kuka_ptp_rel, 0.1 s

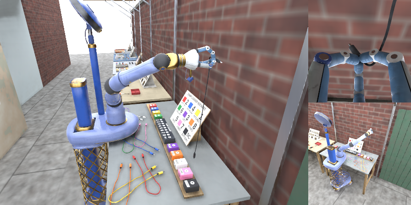R joints -85 -57 -81 55 -11 38 -111, 551 -465 1477, 100 -2 2, 1 89 46, 1, tips 0 -9 131, 10 3 133, -6 2 133. Torso joints 577. Base. Camera 112 -1262 1618, 17 91 -38, 98 -19 -2

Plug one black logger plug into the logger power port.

PTP_REL {A1 -0.63, A2 -0.85, A3 -0.96, A4 -0.11, A5 -0.16, A6 0.97, A7 0.56}
GRIP(2.2)
